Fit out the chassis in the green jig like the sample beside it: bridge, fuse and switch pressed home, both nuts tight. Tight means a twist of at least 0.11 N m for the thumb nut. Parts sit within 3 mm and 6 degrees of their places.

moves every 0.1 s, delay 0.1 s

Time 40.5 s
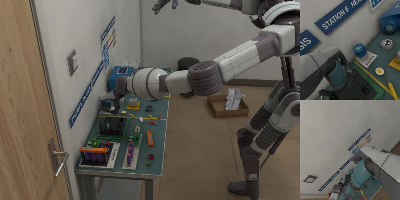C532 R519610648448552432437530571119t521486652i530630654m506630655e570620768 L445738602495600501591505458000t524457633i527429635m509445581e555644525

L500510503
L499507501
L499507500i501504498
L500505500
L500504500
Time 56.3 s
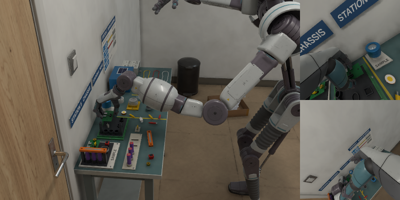C532 R519610648448552432437530571119t521486652i530630654m506630655e570621768 L445735594500600499600500491045t521476653i533411655m509410654e576705557

L500500499
hold
hold
hold
L501504500
L502508500499501500500
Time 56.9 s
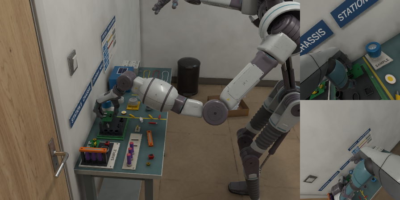C532 R519610648448552432437530571119t521486652i530630654m506630655e570621768 L444735594500600499600500491045t521476653i533411655m509410654e576705557

L502510500
L500508500
L500506501
L500505501
L500504500
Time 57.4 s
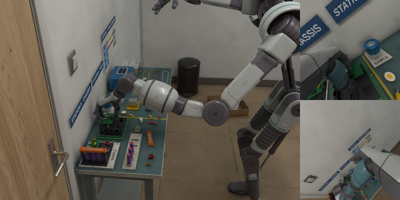C532 R519610648448552432437530571119t521486652i530630654m506630655e570621768 L445739594500600498600500490045t521476653i533411655m509410654e577706557

L500504500
L500503500
hold
hold
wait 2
L500503500
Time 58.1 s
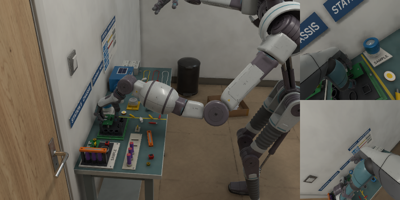C532 R519610648448552432437530571119t521486652i530630654m506630655e570621768 L445741594500600498600500490045t521476653i533411655m509410654e577707557

L500507500t501489499i500506499m499506499
Lt500496500i500502500m500502500
Lt500501500i500499500m500499500
L500500500
Li500499500m500499500
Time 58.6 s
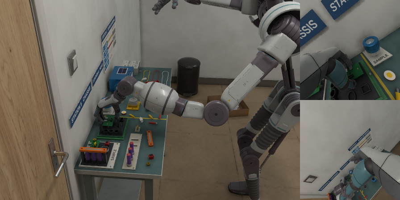C532 R519610648448552432437530571119t521486652i530630654m506630655e570621768 L445743594500600498600500490048t521478653i534410655m509409655e577707557

Lt500501500i500499500m500499500
Lt500503500i500497500m500497500
Lt500506500i500493500m500493500
Lt500504500m500494500
Lt500501500m500497500
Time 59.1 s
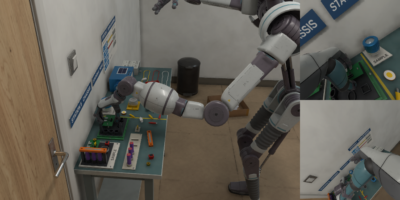C532 R519610648448552432437530571119t521486652i530630654m506630655e570621768 L445743594500600498600500490057t521482653i534404655m509404655e578707557

hold
hold
L500493500
L501485499
L507478495
L514478490
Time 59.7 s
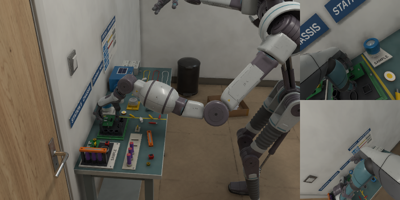C532 R519610648448552432437530571119t521486652i530630654m506630655e570621768 L445740594500600498600500490059t521482653i534402655m509402655e577707557

L516484487
L512489488
L507496493
L502498497
hold
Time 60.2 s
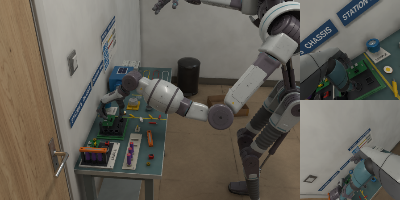C532 R520610648448552432437530571119t521486652i530630654m506630655e570621768 L451733589500600498600500490059t521482653i534402655m509402655e581707551

hold
hold
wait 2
Lt500503501i499495501m499506498
Lt500513502i495485502m498525485
Lt500524500i494479500m498535466
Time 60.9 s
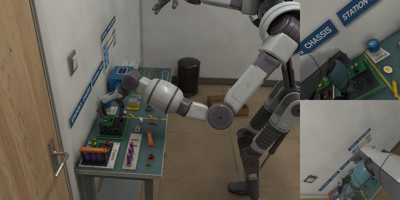C532 R519610648448552432437530571119t521486652i530630654m506630655e570621768 L451733589500600498600500490060t521482653i533401655m509404654e581707551

Lt500526498i493476497m500533450
Lt500519497i492483496m501518460
Li495491498m501504478
Li497498499m501501490
Lm500501494
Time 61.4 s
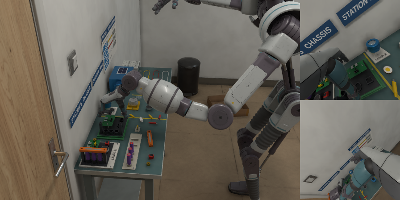C532 R519610648448552432437530571119t521486652i530630654m506630655e570621768 L451733589500600498600500490085t521513652i523371653m508445599e581707551

hold
Lt500499501i499502501
L500496499t500495501i499505501
L501491497t500492502i499508502
L504487493t500490501i500508501
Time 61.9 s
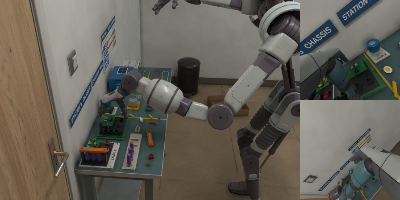C532 R519610648448552432437530571119t521486652i530630654m506630655e570621768 L451732589500600498600500490081t521512652i521374654m508446593e581707551

L508486489t500489500i500506499
L512486482t500489499i500504498
L515486475t500490500i500503498
L518490470t500490500i500504499
L520493469t500491497i500507500
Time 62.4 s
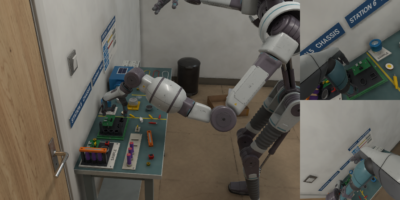C532 R519610648448552432437530571119t521486652i530630654m506630655e570621768 L456725582500600498600500490058t521495653i521388655m508446593e583707545

L520495468t501490491i500510496
L521497467500499499500t502489484i501511490
L521499467t502491484i502510485
L520499468t502494489i503508485
L520500468t500494495i502508491
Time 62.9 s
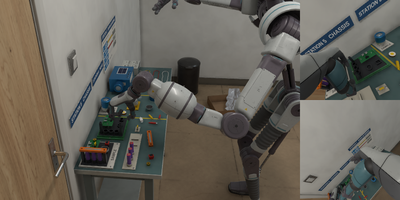C532 R519610648448552432437530571119t521486652i530630654m506630655e570621768 L465723568500600498600500491035t523479641i522402647m508446593e594707532

L520501468t500494498i502509496
L520503467500500500500t500496500i501503499
L520504467t500495500i500503500
L521505468t500501500i500504499
L520505468t501495497i502513496m500500497
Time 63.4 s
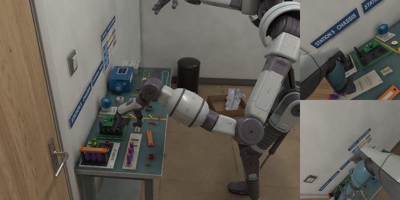C532 R519610648448552432437530571119t521486652i530630654m506630655e570621768 L476723551500600498600500491020t524470633i525413635m508446593e606707521

L520506468t501500500i500502500m500499500
L520507467t500499500i500500501m500500501
L520509468t500500501i499495502
L520510469
L519511469
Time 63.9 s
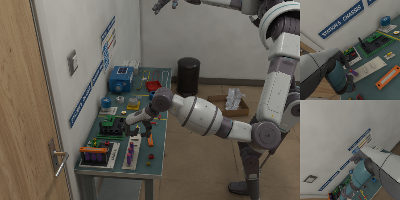C532 R519610648448552432437530571119t521486652i530630654m506630655e570621768 L487726534500600498600500491016t524468633i526418635m508446593e619705511

L519513470
L518515472
L516517475
L512517480
L509518487e512505501
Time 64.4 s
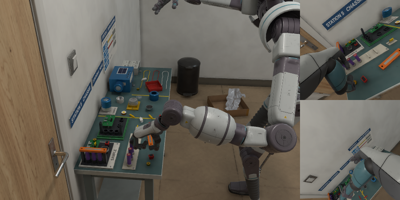C532 R519610648448552432437530571119t521486652i530630654m506630655e570621768 L495732521500600498600500491016t525467633i526417635m508446593e632704505

L505515492e508506504
L502512497e504504503
L500505499
hold
hold
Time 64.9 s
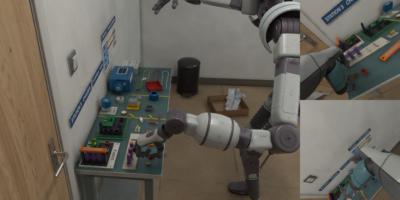C532 R519610648448552432437530571119t521486652i530630654m506630655e570621768 L498739516500600498600500491016t525467633i526417635m508446593e636705506

hold
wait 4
L499512500501500500500
L499524500
L499528500
L499520500500500501500
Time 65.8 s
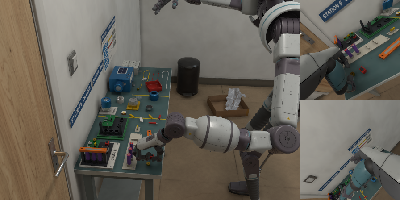C532 R519610648448552432437530571119t521486652i530630654m506630655e570621768 L498746516500600499600500491016t525467633i526417635m508446593e636707507

L499513499
L500510500
L500506500
L500505500
hold
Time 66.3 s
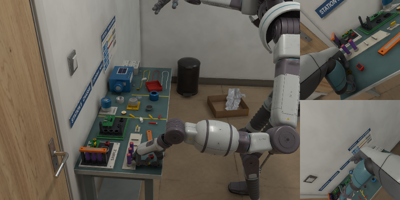C532 R519610648448552432437530571119t521486652i530630654m506630655e570621768 L498751516499600499600501491016t525467633i526417635m508446593e637709509

L500503500
Lt500499501i500501501
Lt499495500i500504501
hold
Lt500496500i501504501
Li500504500
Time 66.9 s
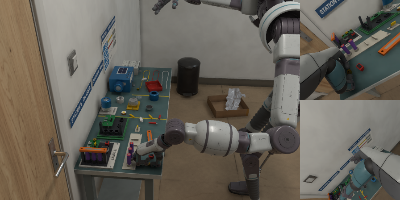C532 R519610648448552432437530571119t521486652i530630654m506630655e570621768 L498751516499600499600501491010t524463633i526420635m508446593e637709509

Lt500499500i500504500
Lt500498500i500504501
Lt500498500i500504501
Lt500497500i500504501
Lt500500499i500501500
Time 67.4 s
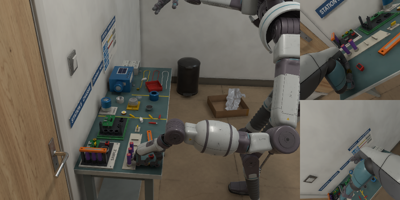C532 R519610648448552432437530571119t521486652i530630654m506630655e570621768 L498751516499600499600501491005t524461634i527425635m508446593e637709509

Lt500498498i500501499m500500498
Lt501497498i501502498m500501496
L501502500
Lt501496500i501503500m500500496
Li500503500m501500496
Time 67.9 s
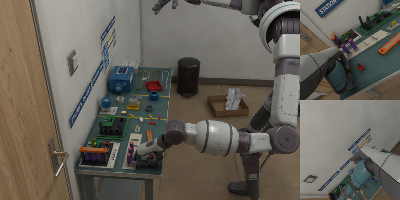C532 R519610648448552432437530571119t521486652i530630654m506630655e570621768 L498752516499600499600501491004t524460632i527426634m508447589e637709509

Lm501500496
Lt500497499i500504499m500500496
Lm500500496
L500500500
L500497500m500500497
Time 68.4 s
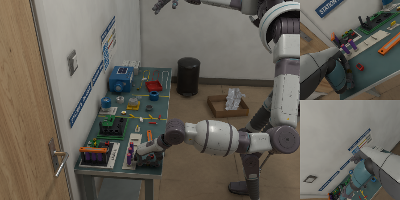C532 R519610648448552432437530571119t521486652i530630654m506630655e570621768 L498752516499600499600501491003t524460633i527426635m509446583e637709509

L500492500
L501488500i501503499m500499498
L502482502t501498499i500502499m500498500
L503475507m500499502
L499468516m500500504
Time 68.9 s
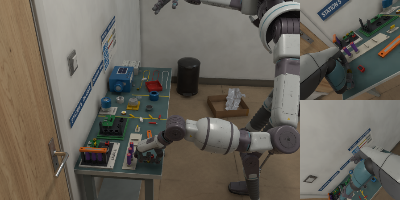C532 R519610648448552432437530571119t521486652i530630654m506630655e570621768 L499746517499600499600501491005t524460633i527426635m509445580e637708508

L491466529501500501500
L481469540
L474474545
L469480546500500500500
L467484546500500501500e460507526
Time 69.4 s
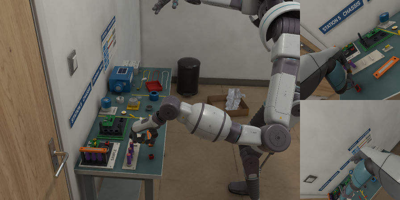C532 R519610648448552432437530572119t521486652i530630654m506630655e570621767 L491731534498600499600502491005t524461633i527426635m509445584e627707510

L467488546
L466490546
L465493546500500501500m500500501
L464495546500500502500
L463498545
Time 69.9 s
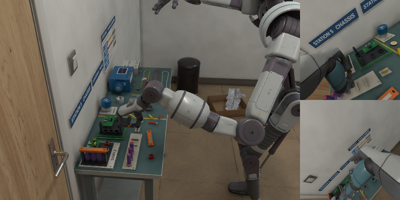C532 R519610648448552432437530572119t521486652i530630654m506630655e570620767 L473726556497600500600503491004t524461633i527426635m509445584e606709524

L462500544t500497499m500500499
L461504543500500502500i500503499m500500498
L460508542t500496499m500500497
L462514537i501504499m500500497
L464519530m500499497
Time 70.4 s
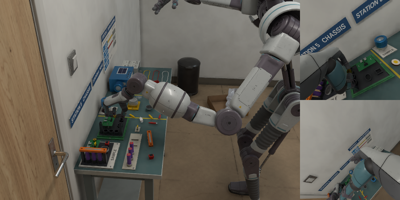C532 R519610648448552432437530572119t521486652i530630654m506630655e570620767 L453728578496600500600504491004t524460633i527426635m509445582e587708542

L473523519
L484522509500500502500
L494516502
L500509498
Lt501497499
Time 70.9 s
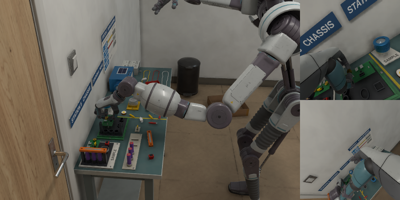C532 R519610648448552432437530571119t521486652i530630654m506630655e570621768 L443737585495600500599505491004t524460633i527426635m509444580e579707552

Lt501498499i500502499m500500502
L500501500m500501503
Lm500501504
hold
L500502500
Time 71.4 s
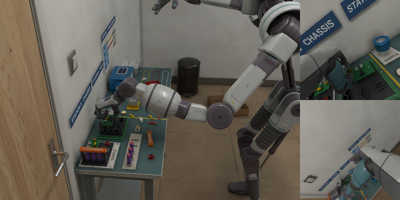C532 R519610648448552432437530571119t521486652i530630654m506630655e570621768 L444737585494600500599506491005t524461633i527426635m509445583e580707552

L500507499
L501510499
L501510499
L500508500
L500506500
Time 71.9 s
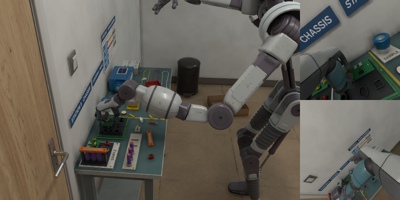C532 R519610648448552432437530571119t521486652i530630654m506630655e570621768 L444740584494600500599506491004t524461633i527426635m509445584e581708552

L500505500
L500504500
L500504500
hold
hold
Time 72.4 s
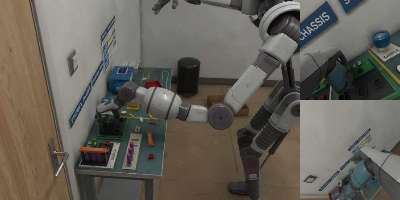C532 R519610648448552432437530571119t521486652i530630654m506630655e570620768 L444743584494600500599506491004t524461633i527426635m509445584e581709553

hold
L500501500
L500503500t500498500m500500501
Lt500499500i500501500
Lt500501500i500499500m500500499
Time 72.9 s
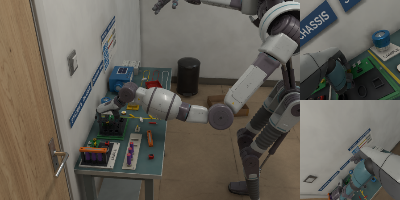C532 R519610648448552432437530571119t521486652i530630654m506630655e570620768 L444744584494600500599506491005t524461634i527426635m509445585e581709553

Lm500500499
Lt500501500i500499500
L500501500t500501500i500499500
Lt500504500i499497500
Lt500505500i499493500m500500503
Lt500503500i499494500m500500506
Lm500500507
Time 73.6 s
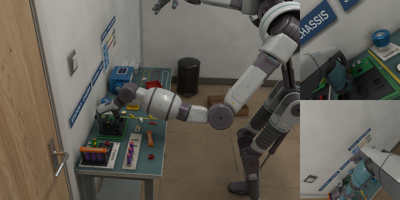C532 R519610648448552432437530571119t521486652i530630654m506630655e570621768 L444744584494600500599506491010t524464633i526423636m509445584e582709553

Lt500499500
Lm500500503
hold
hold
L500496500500490498500
L501493500500481497500t500499500i500502500
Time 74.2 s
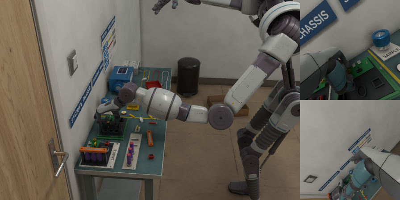C532 R519610648448552432437530571119t521486652i530630654m506630655e570621768 L444744584494600500599506491013t524465633i526418636m509446592e582709553

L501494502500476497500t501496500i501506500
L501498501500477497500
L500499501500484497500t500497500i501506500
L499499499t500498500i501506500
L499500499499499500500i501506500
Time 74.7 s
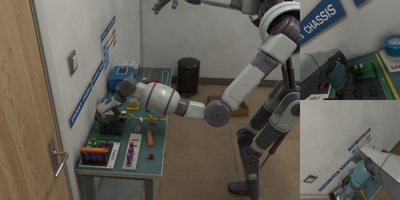C532 R519610648448552432437530571119t521486652i530630654m506630655e570621768 L444742584499600500597501524006t524462634i527424636m509446592e579710562

L500500499499503500500t500497500i501506500
L500500500499517500500t500501499i500501499
L500501500500531500500t500498498i500503497m500500499
L499502500500542500500m500500497
L499501500501546499500t500497499i501505498m500500496
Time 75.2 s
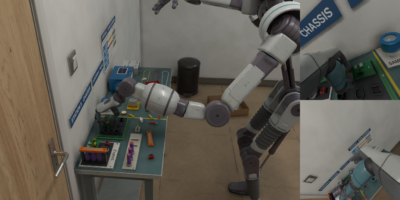C532 R519610648448552432437530571119t521486652i530630654m506630655e570621768 L444742584500600498599501511003t524460633i527428636m509446592e579708557

L499501501501548499500m500500496
L500501501502548499500
L500502501501548500500m500500498e473468494
L500502501501547499500
L500502501501547499500t501497499i501506498m500500498
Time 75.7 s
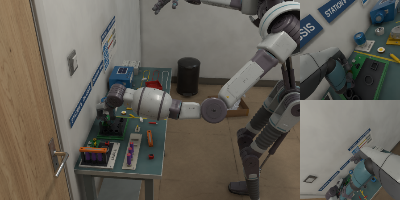C532 R519610648448552432437530571119t521486652i530630654m506630655e570621768 L443742585499600498572499431002t524459632i527428635m509446587e570695548

L501502501501544499500t501496499m500500498
L501502501501538499500i501507497m500500498
L501502500500532499500m500500498
L501502500500521499500t500498500i500503499m500500499
Lt500501500i501500500m500500501
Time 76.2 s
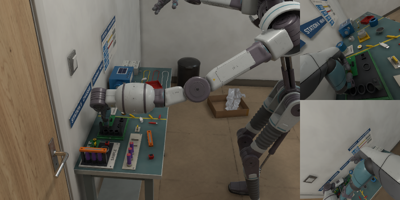C532 R519610648448552432437530572119t521486652i530630654m506630655e570620768 L443743586499600500510500401002t524459632i527428636m509445584e551674560

L500502499499494499500i500499500
L500501498499481500500
L500499497500471500500t500501500i499498500
L501498499501463501500t500503500i500498500e541551471
L500498500501456501500t500506500i499493500m500500502e544557489
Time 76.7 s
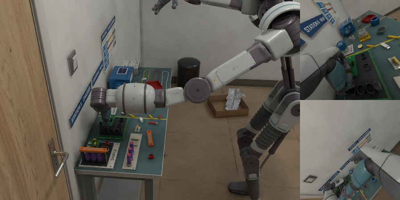C532 R519610648448552432437530571119t521486652i530630654m506630655e570621768 L443743585500600499523498403004t524461632i527427636m509445585e555680556

L501500500501451501500t500506501i499490500m500500504e545561508
L500499499500450501500t500503501i499493500m500500506e541553515
L501498498500449502500t500498501i500505500m500500506
L501499498499449502500t500496500i500506499
L501501499500449502500t500495500i501506500
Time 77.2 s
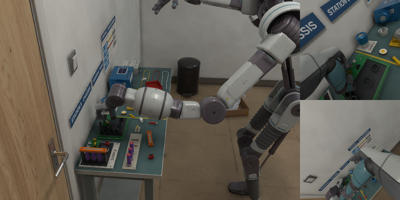C532 R519610648448552432437530571119t521486652i530630654m506630655e570621768 L444742585501600499582499442014t524466633i526417636m509446590e574704558

L501500500499451501500i500505500
L501500501499455501500i500505500
L500498501499470502500t500498500i500501500e502505521
L500499500499488501500t500497500
L500499499499510501500t500496500
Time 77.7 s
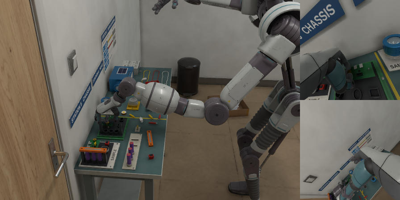C532 R519610648448552432437530571119t521486652i530630654m506630655e570621767 L444743584500600500597500523004t524461633i527427636m509446593e580713571

L499501500499528500500t501499499i501503499m500500499
L499501499499541500500t501499498i501505498m500500497
L498501500500548500500t500499499i501506498m500501496
L498501500501551500500t500498499m500500496
L499501501502551499500t500497499m500500497
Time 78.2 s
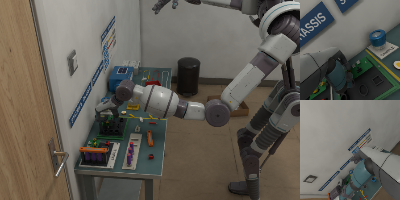C532 R519610648448552432437530571119t521486652i530630654m506630655e570620768 L444743584500600497597499475002t525459632i527427635m509446590e578708559

L499501501502550499500t500496499m500500497
L499501501502549499500t500495499i501505498m500500497
L499501501501549499500m500500497
L499501501501544499500
L500501501501537499500t500494498i501507497m500499497
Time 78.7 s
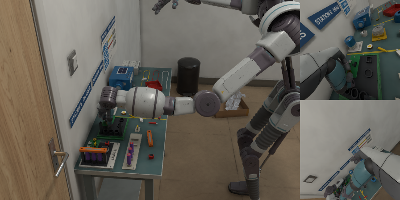C532 R520610648448552432437530572119t521486652i530630654m506630655e570620768 L443743585499600498544499410002t525459633i527428635m509446585e562690556

L500502501500530499500t500495498i501506497
L500501501500519499500t500498499i500502499m500501500
L500501500500506499500t500501500i500499500m500501502
L500501499500491500500
L500499499500479500500t500501500i500499500
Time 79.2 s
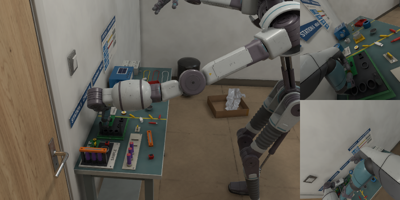C532 R519610648448552432437530571119t521486652i530630654m506630655e570620768 L443743586500600500502500400003t525460633i527427635m509446584e548670565

L500498499500470500500t500502500i500499500
L499497500500461501500t500503500i500497500e541556488
L500499501501453501500t500506501i499491500m500500502e545564510
L501500500501448501500m500500505e546564526
L501498498500446501500t499500501i499498500m499500508
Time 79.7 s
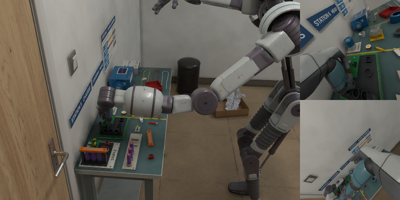C532 R519610648448552432437530571119t521486652i530630654m506630655e570621768 L443743585501600499554499416009t525463633i527423635m509446585e564694560

L501499498499445501500t499495500i500505500e536540527
L501500498499445502500t500495500
L501500500499448502500t501496500i501505500
L502500499499452501500i501505500e511512519
L501499500499463501500t500499500i501505500e504505507
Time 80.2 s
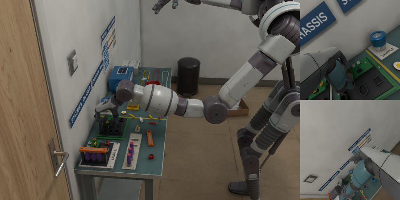C532 R520610648448552432437530571119t521486652i530630654m506630655e570620768 L444743584501600500600499492006t524461634i526424636m508446593e580713575

Lt500497500i500501500
L500501500499502501500t500496500
L499501500499522500500t500500499i500502499
L499501500500537500500t500499498i501505498m501500498
L498501500500546500500m501500496
